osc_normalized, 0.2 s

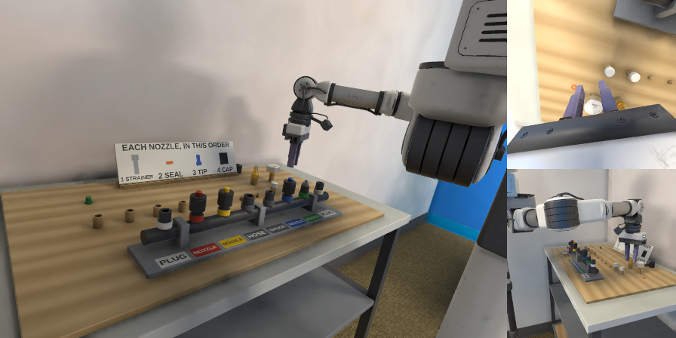R 692 -166 96, -1 0 -100, -49 87 0, 28. Base. Camera 76 496 312, 74 -61 -28, -60 -79 14

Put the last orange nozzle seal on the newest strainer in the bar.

[0.198, -0.140, -0.058, 0.007, -0.001, 0.089, 0.49, 0.000, 0.000, 0.000]
